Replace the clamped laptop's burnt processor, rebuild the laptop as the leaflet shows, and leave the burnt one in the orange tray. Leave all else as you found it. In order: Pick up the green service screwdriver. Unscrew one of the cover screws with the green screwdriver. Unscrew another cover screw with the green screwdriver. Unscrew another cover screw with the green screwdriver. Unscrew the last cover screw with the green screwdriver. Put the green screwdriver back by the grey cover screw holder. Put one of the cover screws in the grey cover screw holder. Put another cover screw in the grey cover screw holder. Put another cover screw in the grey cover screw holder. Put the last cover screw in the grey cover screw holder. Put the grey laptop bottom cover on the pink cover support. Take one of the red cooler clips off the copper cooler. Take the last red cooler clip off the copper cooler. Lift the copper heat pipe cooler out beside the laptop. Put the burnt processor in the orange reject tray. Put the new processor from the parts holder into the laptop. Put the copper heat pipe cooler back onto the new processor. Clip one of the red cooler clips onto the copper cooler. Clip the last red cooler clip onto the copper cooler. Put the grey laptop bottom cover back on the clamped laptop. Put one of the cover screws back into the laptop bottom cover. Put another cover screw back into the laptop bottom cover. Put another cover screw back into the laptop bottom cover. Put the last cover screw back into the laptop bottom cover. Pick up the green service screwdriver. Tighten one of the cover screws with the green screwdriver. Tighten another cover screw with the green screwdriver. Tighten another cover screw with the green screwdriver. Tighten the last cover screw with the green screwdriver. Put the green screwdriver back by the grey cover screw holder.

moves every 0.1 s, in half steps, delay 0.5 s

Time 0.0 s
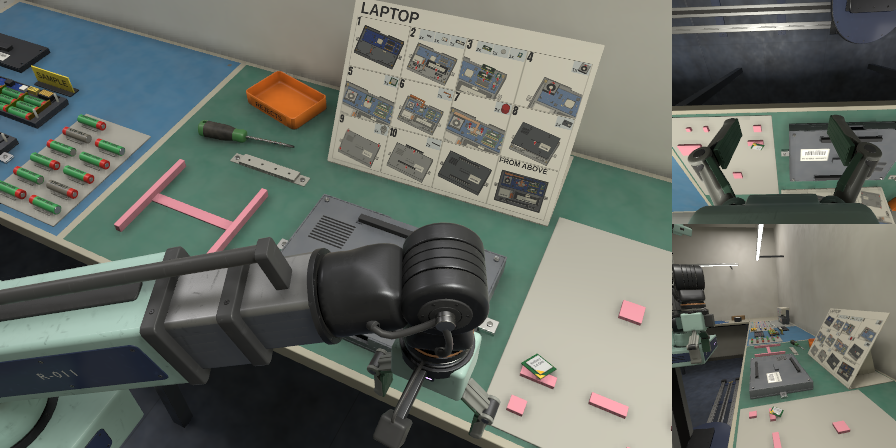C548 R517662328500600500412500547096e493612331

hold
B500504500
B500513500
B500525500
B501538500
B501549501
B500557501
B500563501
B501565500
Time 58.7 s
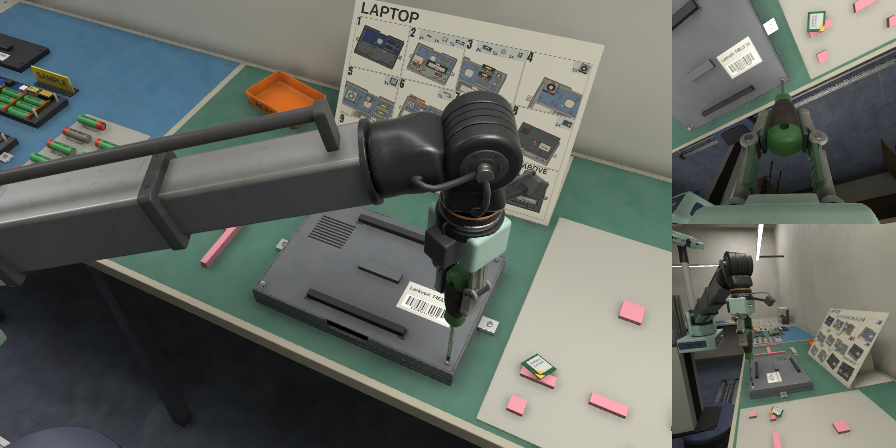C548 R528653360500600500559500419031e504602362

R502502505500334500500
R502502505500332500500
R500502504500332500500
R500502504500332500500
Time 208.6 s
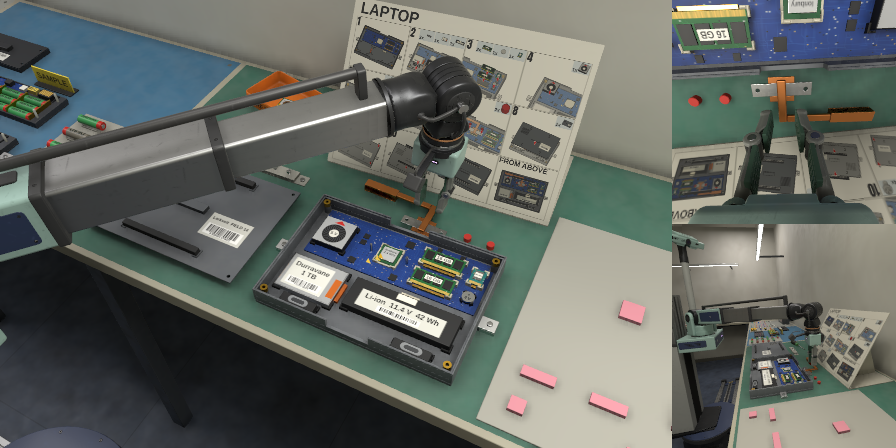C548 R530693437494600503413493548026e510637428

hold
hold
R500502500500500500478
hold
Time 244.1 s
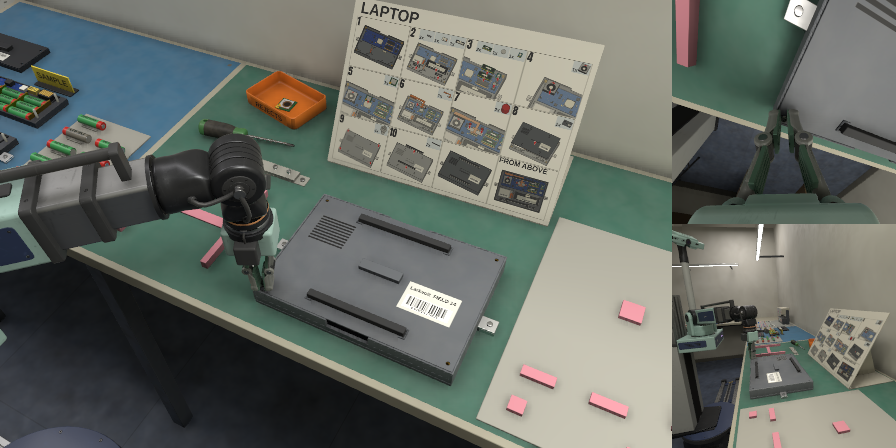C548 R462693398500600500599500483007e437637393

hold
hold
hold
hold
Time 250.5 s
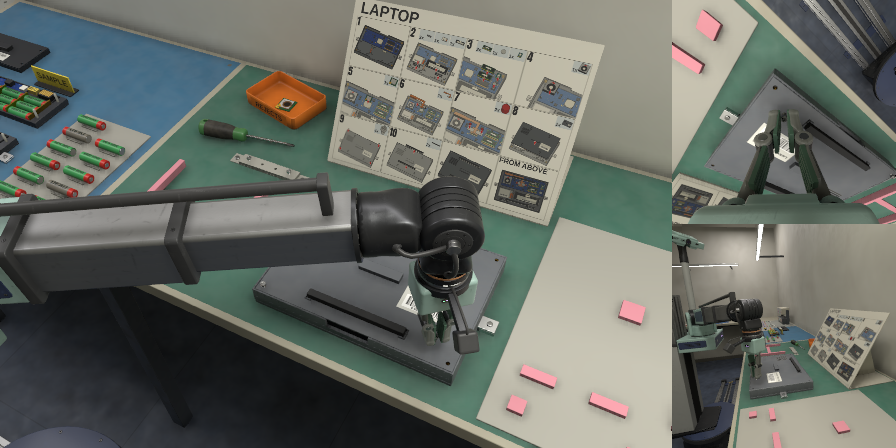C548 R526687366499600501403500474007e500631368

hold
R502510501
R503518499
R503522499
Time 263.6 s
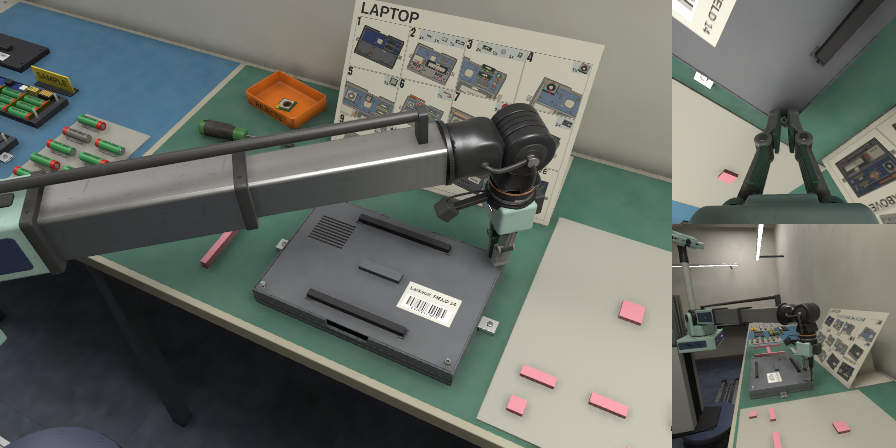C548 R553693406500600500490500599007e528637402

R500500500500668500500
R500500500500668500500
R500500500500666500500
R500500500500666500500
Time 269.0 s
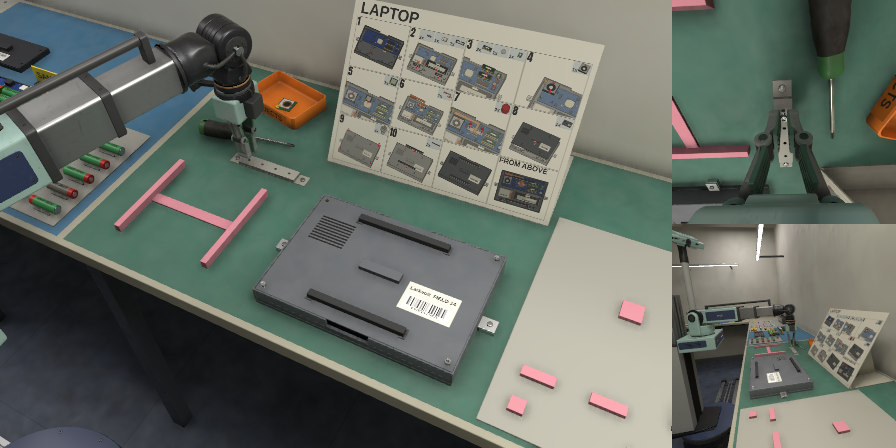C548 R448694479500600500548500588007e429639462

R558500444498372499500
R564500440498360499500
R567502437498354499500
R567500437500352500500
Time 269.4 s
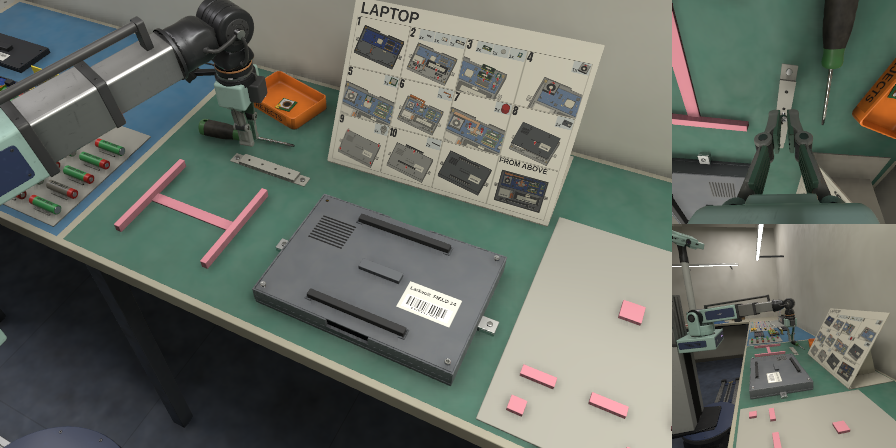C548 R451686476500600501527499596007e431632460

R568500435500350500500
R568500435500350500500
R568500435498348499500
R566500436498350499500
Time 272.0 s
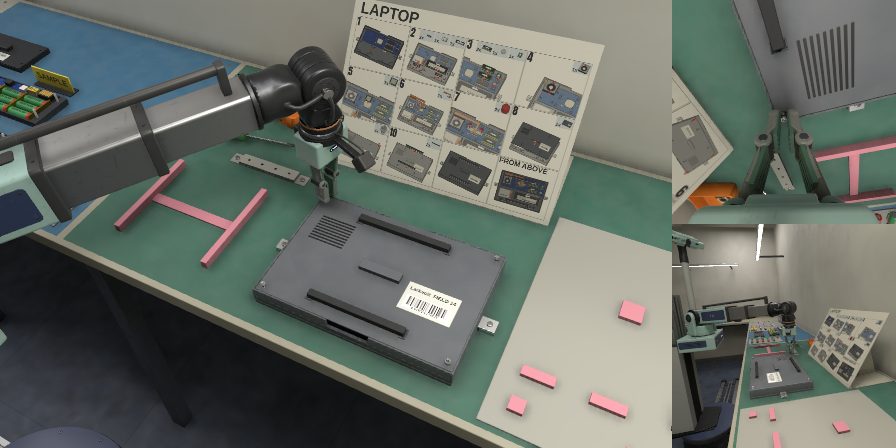C548 R486691443500600500432500426007e464636433

hold
R500502500
R500502500500508500500
R500502500500548500500
R500502500501596498500
R500502500501636498500
R500502500500654500500
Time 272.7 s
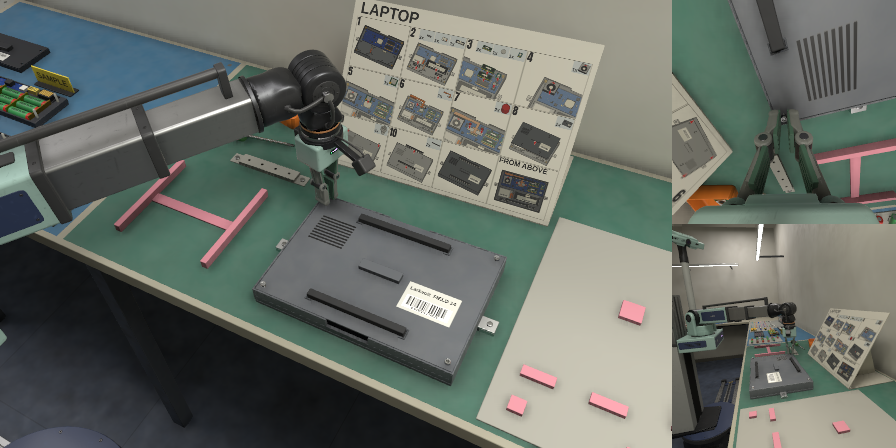C548 R486692443500600500432500426007e464637433

R500502500500662500500
R500502500500664500500
R500502500500666500500
R500502500500666500500
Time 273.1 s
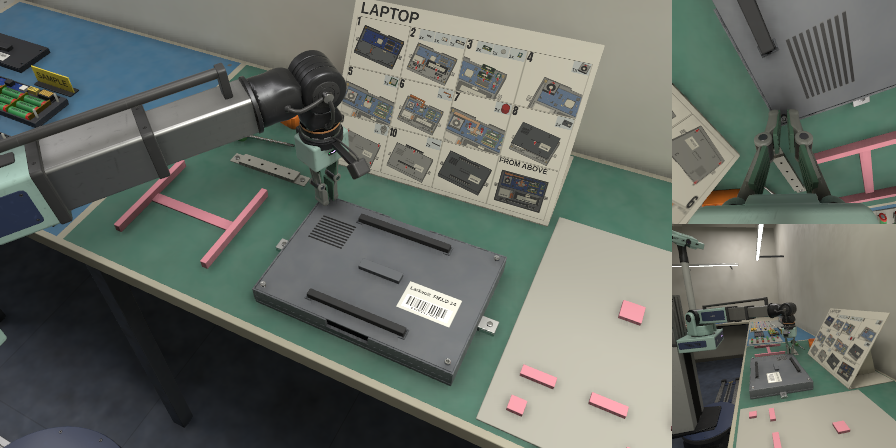C548 R486692443500600500419500441007e464637433

R500502500500668500500
R500502500500668500500
R500502500500666500500
R500502500500666500500
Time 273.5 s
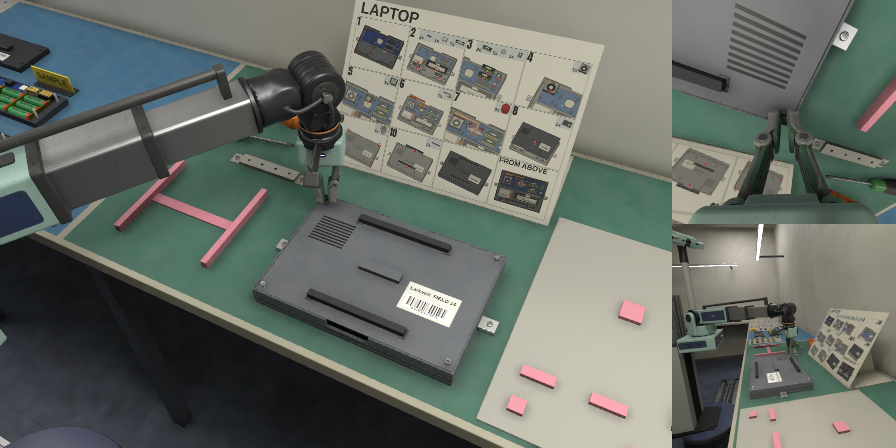C548 R486692442500600500402500520007e463637432

R500502500500666500500
R500502500500666500500
R500502500500666500500
R500502500500668500500
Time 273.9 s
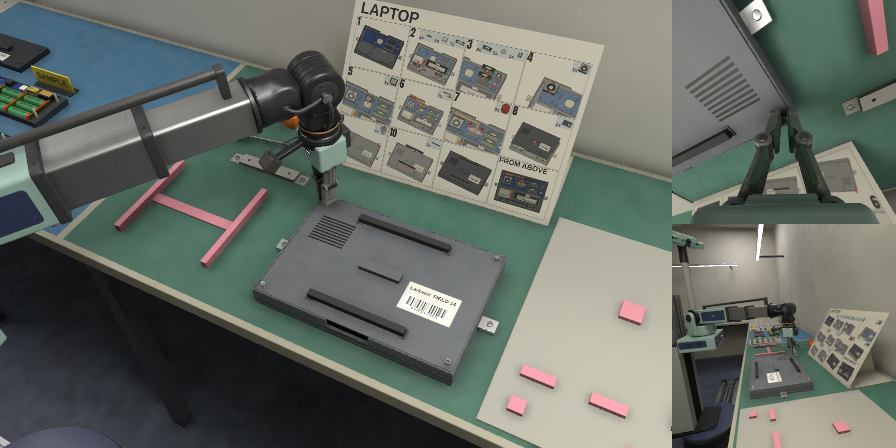C548 R486692443500600500454500589007e463637432

R500502500500668500500
R500502500500668500500
R500502500500666500500
R500502500500666500500
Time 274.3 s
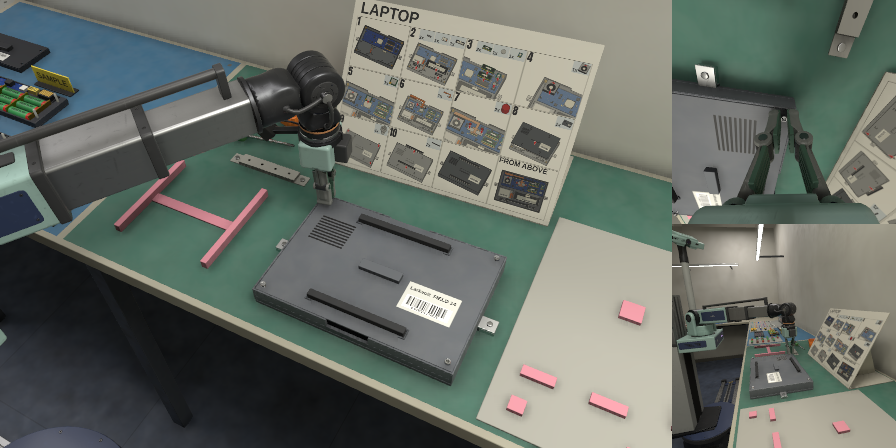C548 R486692443500600500529500596007e463637433

R500502500500666500500
R500502500500658500510
R500500500500618500508
hold
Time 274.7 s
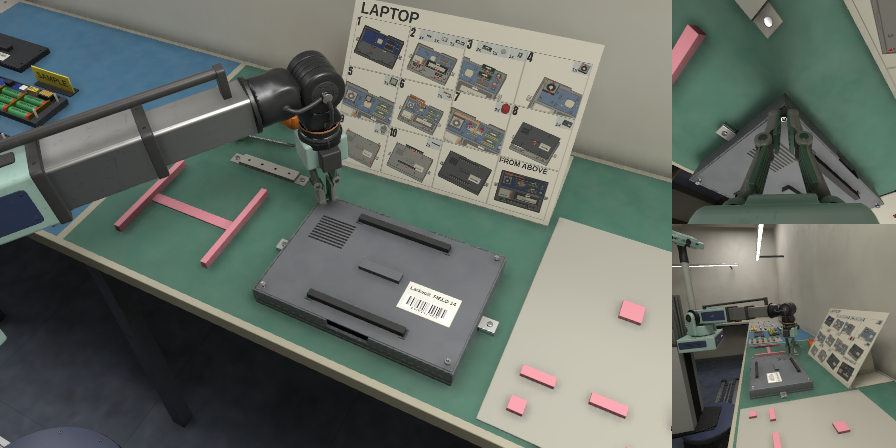C548 R486692443500600500593500537007e463637433

hold
hold
R500500500500504500500
hold
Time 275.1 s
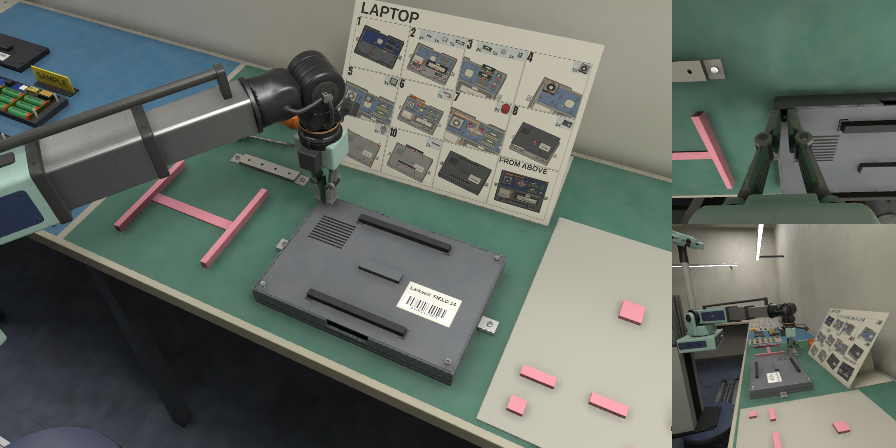C548 R486693443500600500582500443007e463637433

hold
hold
hold
R496480505498490499500
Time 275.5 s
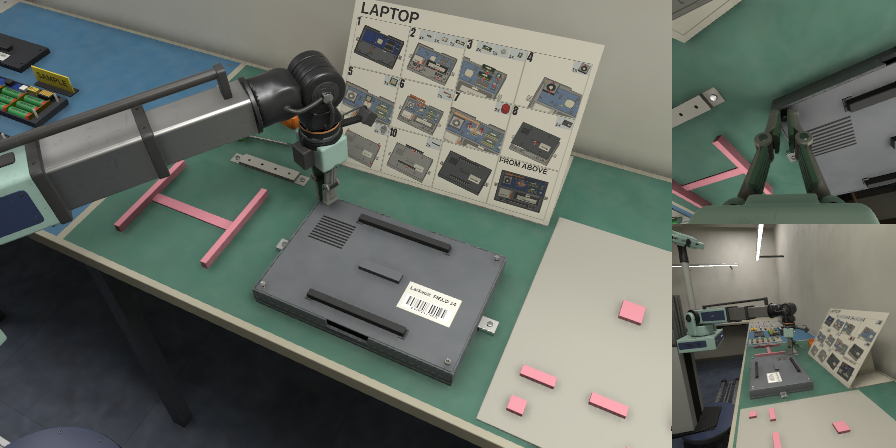C548 R486693443500600500562500422007e463637433

R492462508496478500500
R486456514494464500500
R482466516493456501500
R479480519491448501500
R476488520491442501500
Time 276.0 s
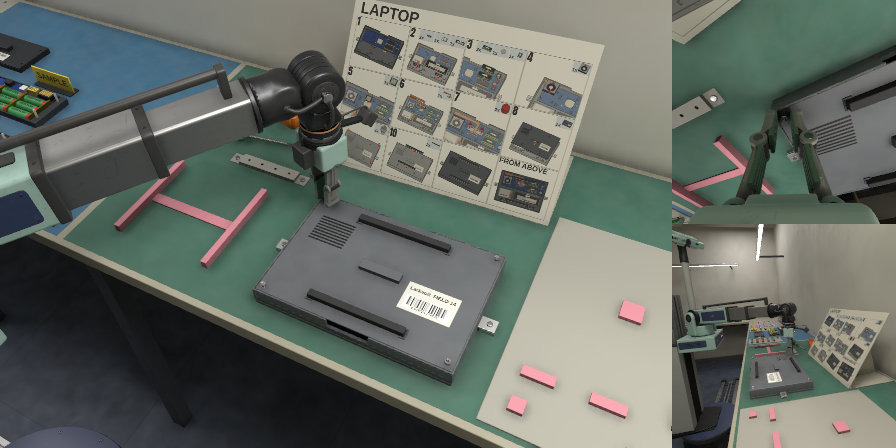C548 R486693443500600500561500421015e463637433

R471494527487426501500
R464498535484406502500
R456500542480388502500
R449500548478374502500
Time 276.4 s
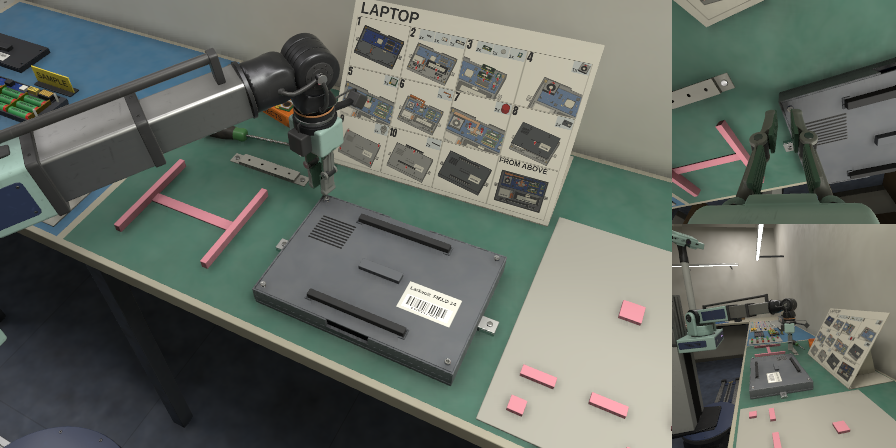C548 R484687444500600497572498431015e462632435

R447500549478366502500
R446500551478362502500
R447500554475362503500
R447500554474362504500
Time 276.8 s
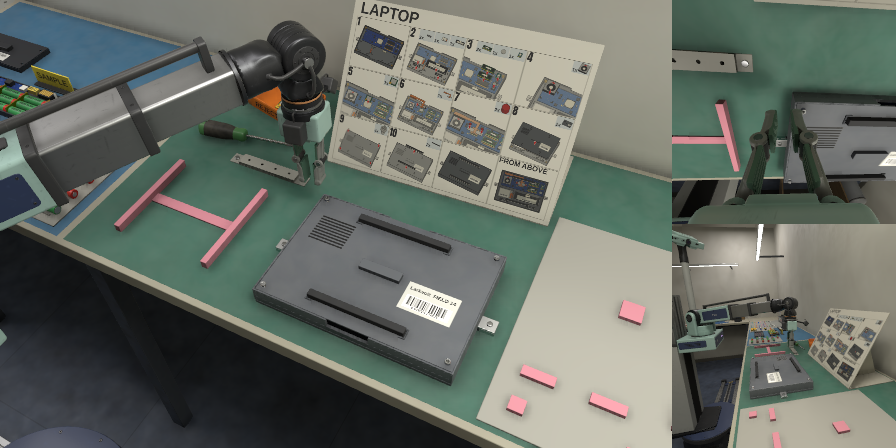C548 R480686448502600491592495462015e457631441

R447500554471362507500
R445500553470362509500
R445500553467364512500
R445500555464364513500
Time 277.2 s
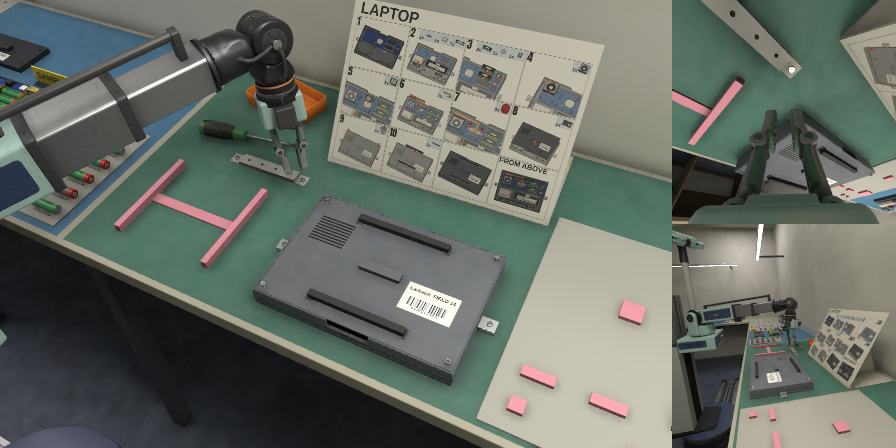C548 R472686456510598484595495530015e446632451

R445498553459366515500
R445498553456366516526
R445498553454368517500
R445500553451368519500
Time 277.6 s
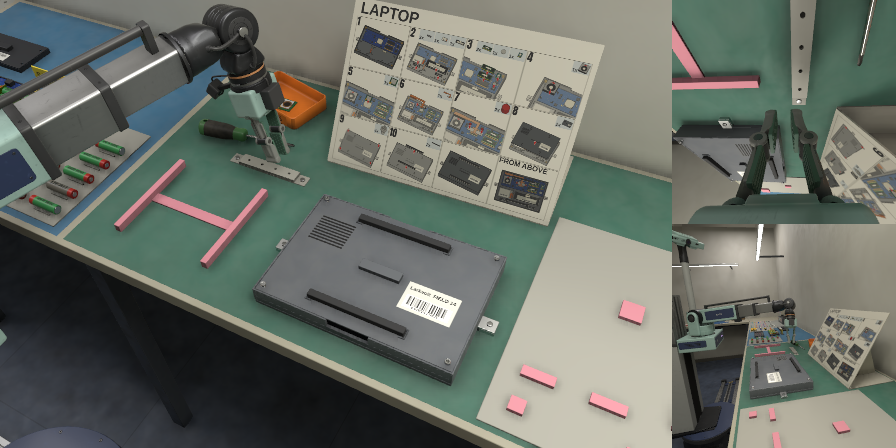C548 R463686465522596481542508591015e433633459

R445500553447370519500
R445500553443372517500
R445500553439374516500
R445500553437376517500
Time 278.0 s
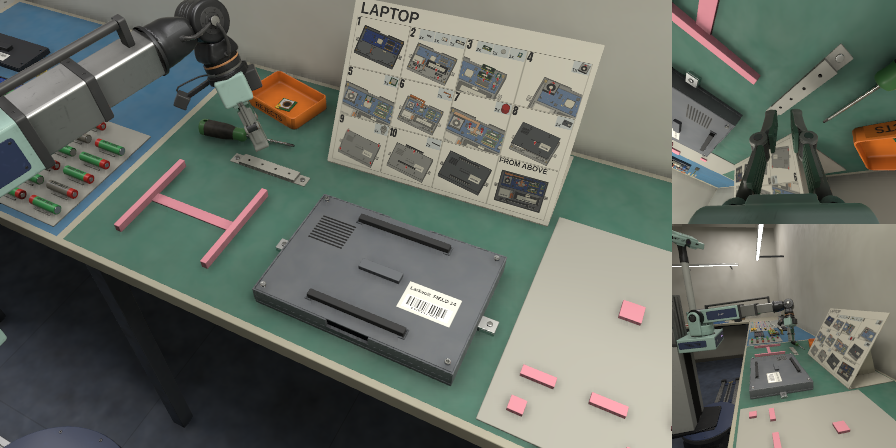C548 R456685472528594479480527594015e422634467

R445500553435376516500
R445500553433376515500
R447498554436376514500
R448498552436380514500
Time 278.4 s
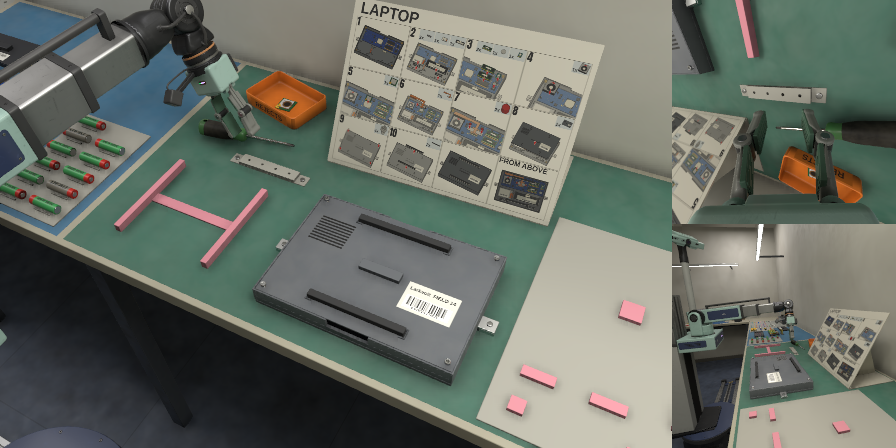C548 R446685482537590476420544540041e411635475

R455498546443394511500
R462500538452412510500
R470504531462428508500
R476508527469442507500
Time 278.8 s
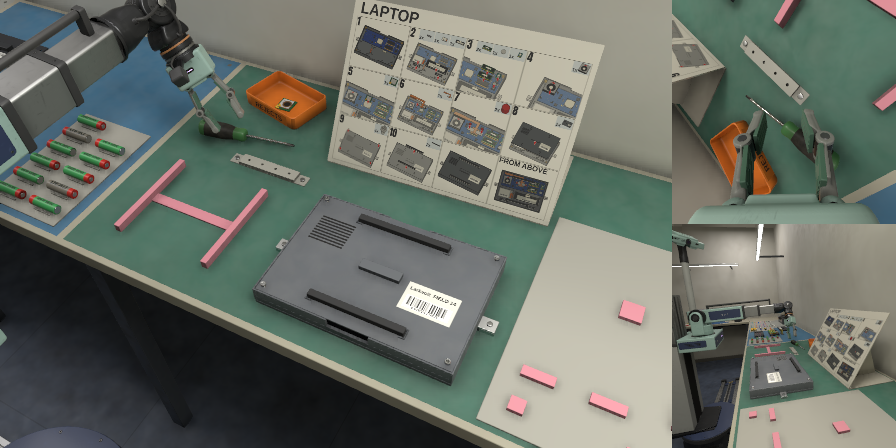C548 R439685489545585473411540476041e399638483

R478522521476454505500
R484532517481464505500
R489530511488476504500
hold
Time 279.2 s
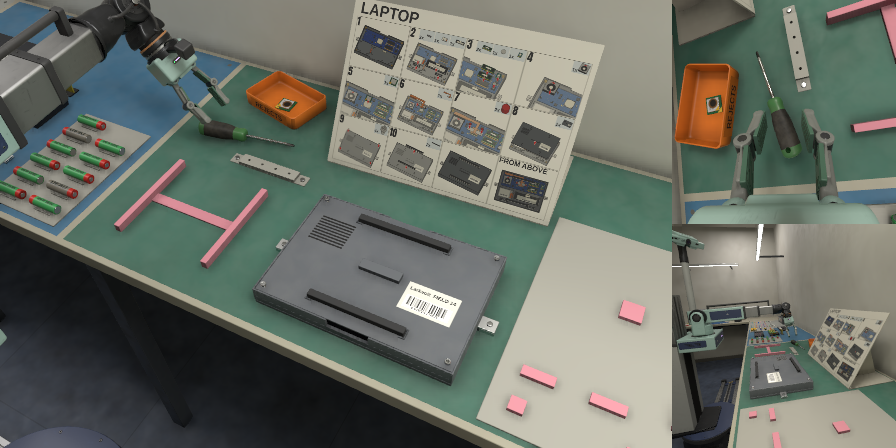C548 R431685497556580477445515418041e388640488

hold
hold
hold
hold
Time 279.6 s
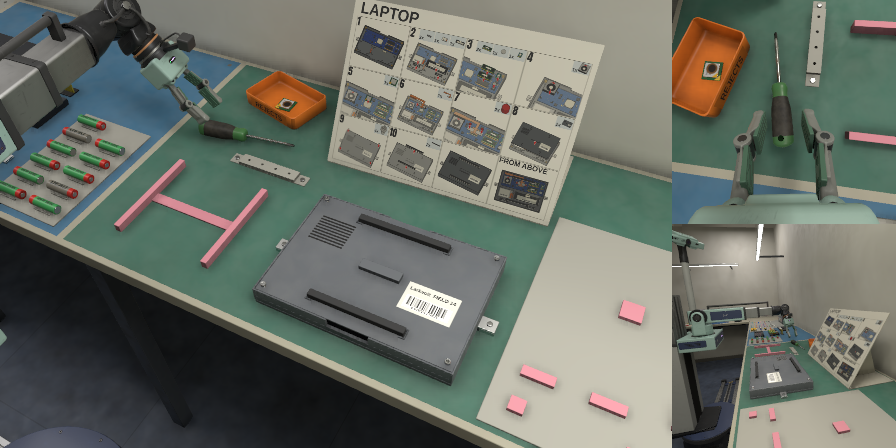C548 R428688500559579481465503406041e383643488

R506520500
R513538501
R516552502
R514550502500502500500
R513544499
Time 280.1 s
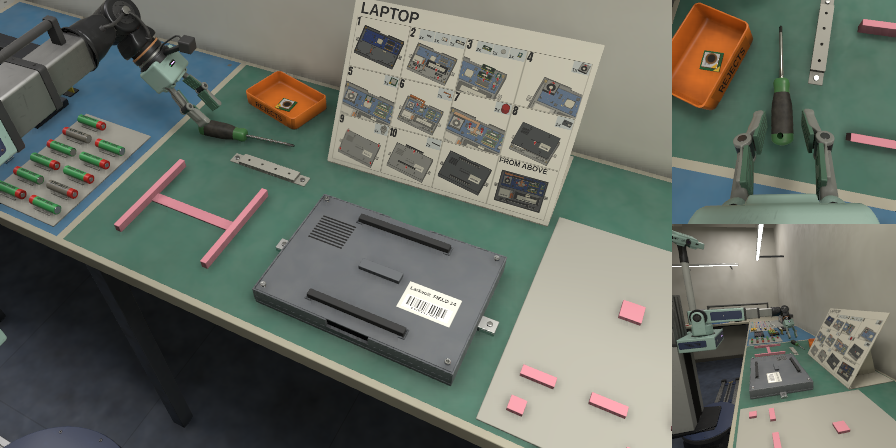C548 R427690501559579482471500404041e383645488

R512534498
R508522497
hold
hold
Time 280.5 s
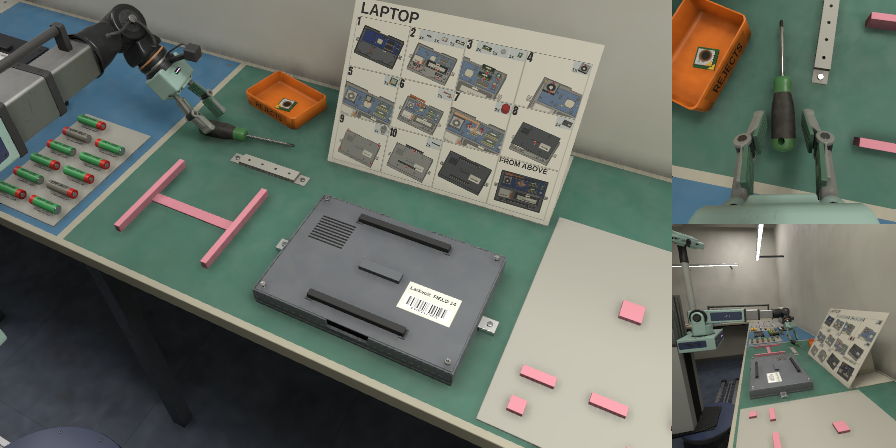C548 R429695501559579482471500404041e384649489

R500502500
R500502500500500500485
hold
hold
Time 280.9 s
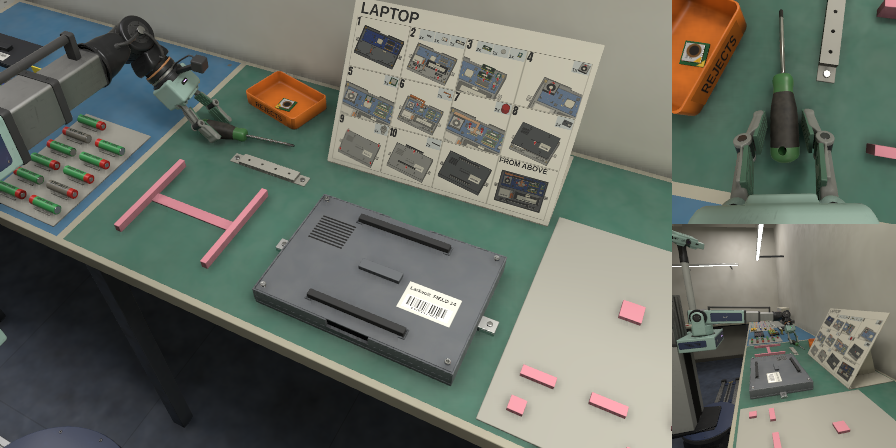C548 R430701501559579481470500405041e385654489

hold
hold
hold
hold
hold
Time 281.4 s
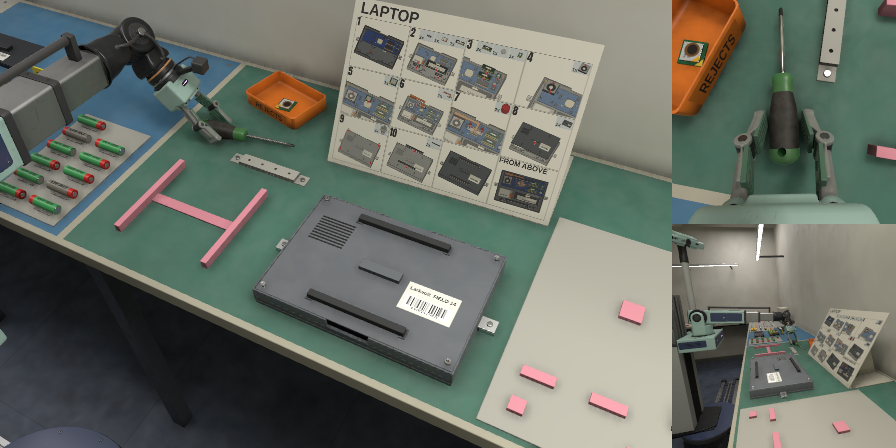C548 R430701501559579481470500405035e386654489

R501468498
R501440492501500503500
R502422460504502510500
R500422422508506518500
R502434386511508526500
R502444366514510530500
R502454356515510532500
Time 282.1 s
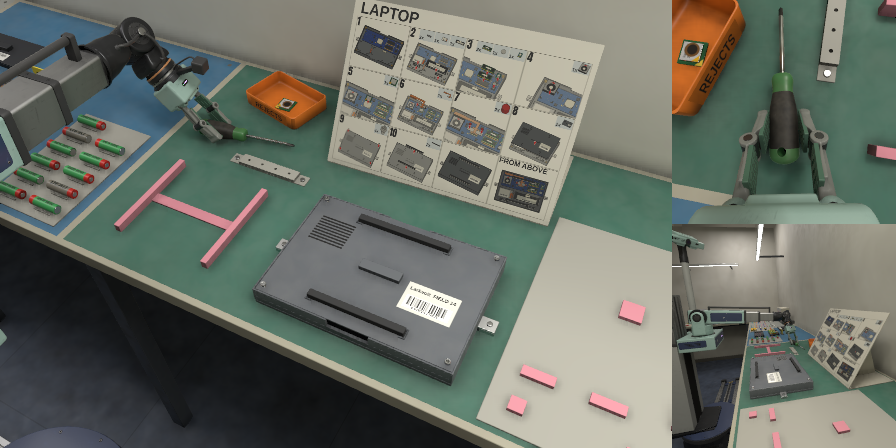C548 R430700501559579481470500405032e386654489

R502458351514510534500
R500458350514510534500
R500458350514512534500
R500458350514512534500
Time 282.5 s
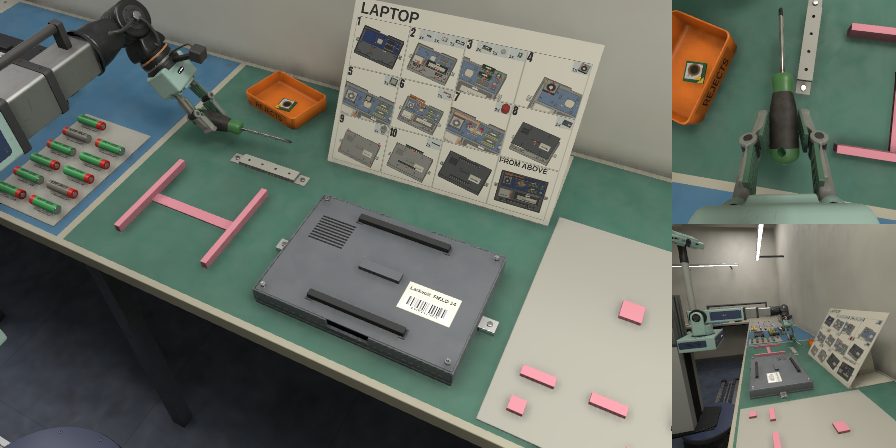C548 R431689491552584483468501405032e389641480

R502458351514512534500
R502458351514510534500
R503460354514510534500
R511474366511508531500
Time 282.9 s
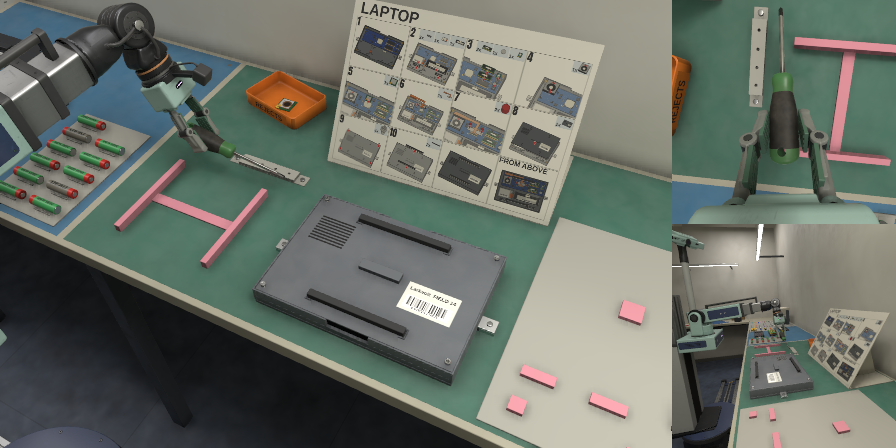C548 R431682469535593488463502407032e395632456

R521490383509508525500
R534504413
R546506437
R555490456
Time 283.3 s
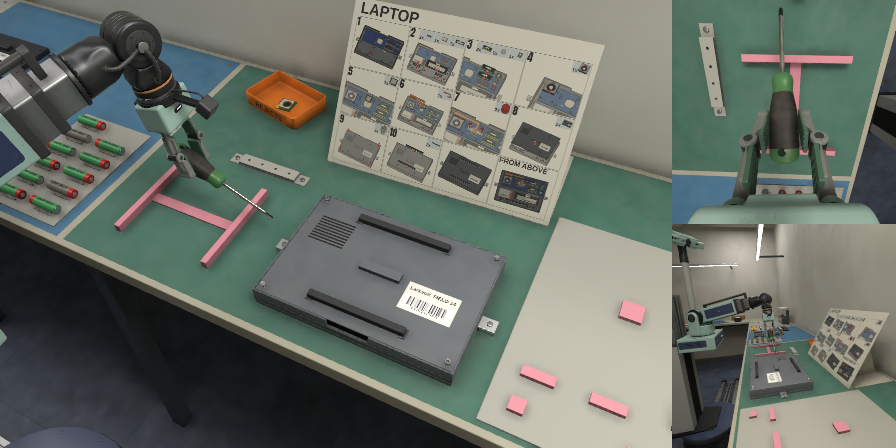C548 R431675445516599494457502410032e403624434

R559472464
R562460465
R565458464
R567460465
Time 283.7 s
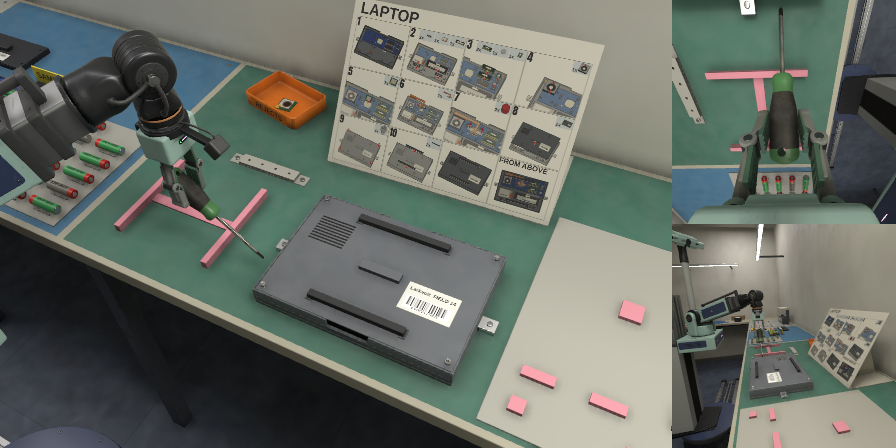C548 R434672426501600500453501412032e411621415

R567466465
R567472465
R565478464
R561484467
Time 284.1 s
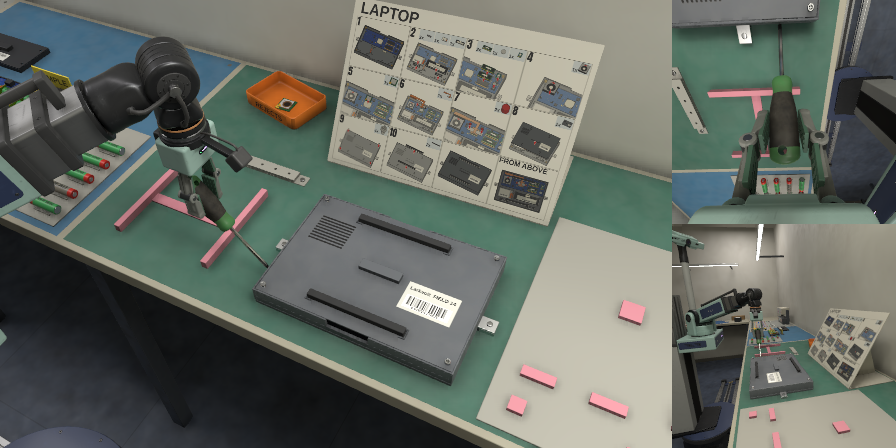C548 R441670420499600501452500412032e420619410

R556490469
R540494478
hold
hold
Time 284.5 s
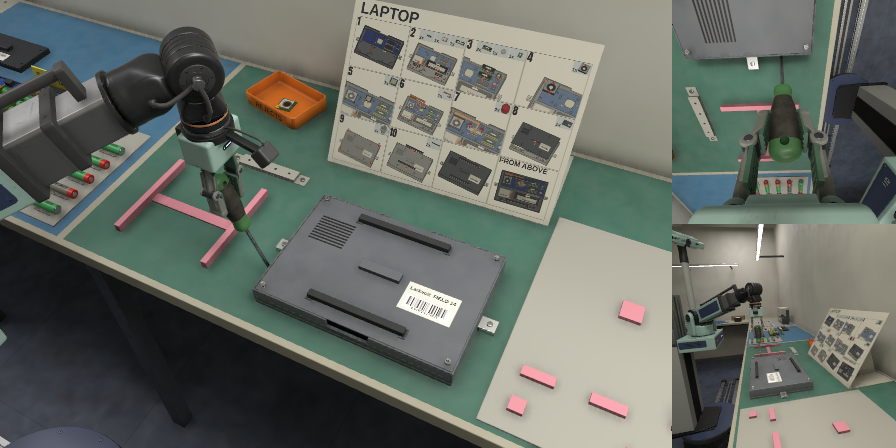C548 R452664414500600500452500412031e430614407

hold
R503498499497500497490
hold
hold
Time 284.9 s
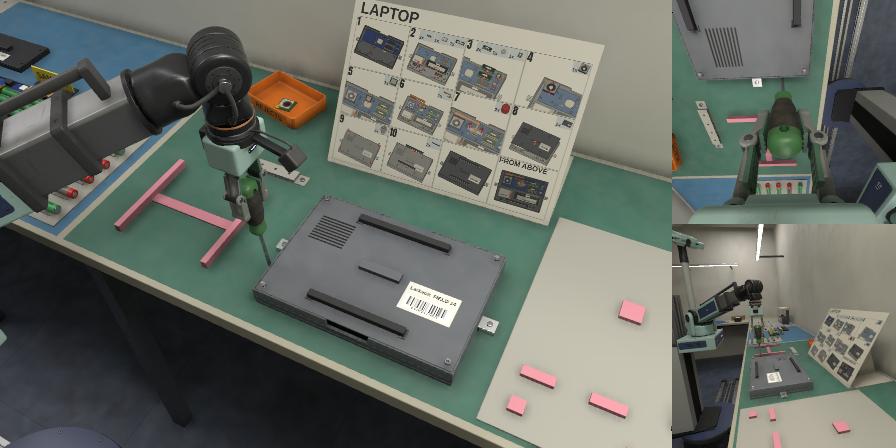C548 R461662410500600500452500412031e438612403

hold
hold
R500500500
hold
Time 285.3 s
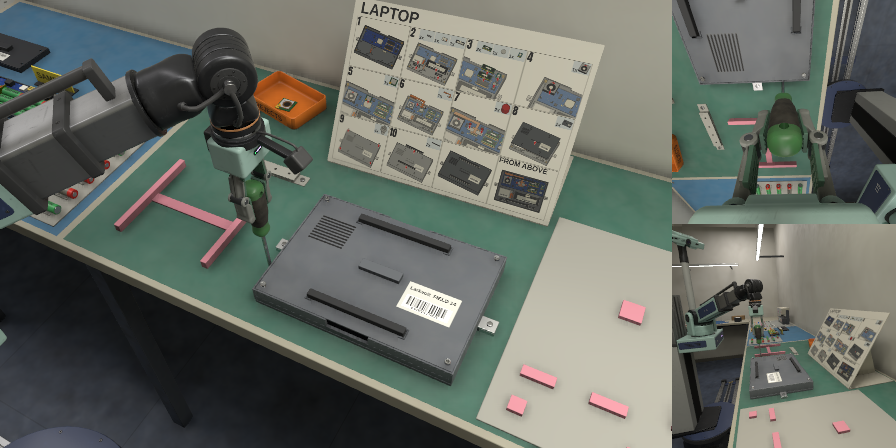C548 R462662409500600500452500412031e439612402

hold
R500474500
R497448501
R497430503
R495432502
R495450502
